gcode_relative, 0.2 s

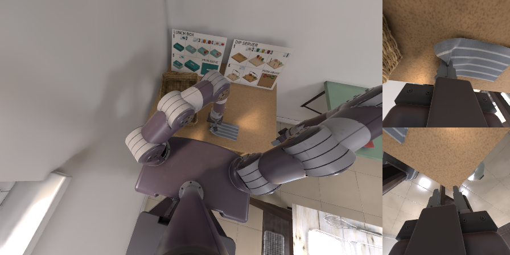R 310 -427 963, 1 -1 -100, 71 -71 1, 34. L 377 -48 848, 0 0 -100, -2 -100 0, 4. Base. Camera -3 11 1693, 35 9 -93, 25 -97 0

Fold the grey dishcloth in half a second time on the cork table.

T2 G91 G1 X0.2 Y4.3 Z22.1 A0.0 B0.0 C0.0 S2.1
